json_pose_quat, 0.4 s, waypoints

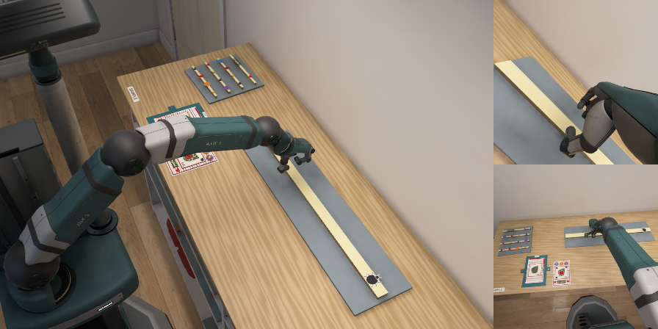R 42 722 51, 1 1 -100, -1 100 1, 26, tips 16 18 106, 16 76 108, 6 43 74. Base. Camera 790 136 1063, -59 34 -73, 49 87 0
{"arm": {"position": [0.042, 0.722, 0.051], "rotation": [0.003, -0.006, 1.000, 0.006], "gripper": 0.026, "thumb": [0.016, 0.018, 0.106], "index": [0.016, 0.076, 0.108], "middle": [0.006, 0.043, 0.074]}, "base": [0.000, 0.000, 0.000]}

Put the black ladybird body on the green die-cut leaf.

{"arm": {"position": [0.041, 0.722, 0.051], "rotation": [0.002, -0.006, 1.000, 0.006], "thumb": [0.016, 0.019, 0.106], "middle": [0.006, 0.044, 0.074]}, "base": [0.091, -0.001, -0.019]}
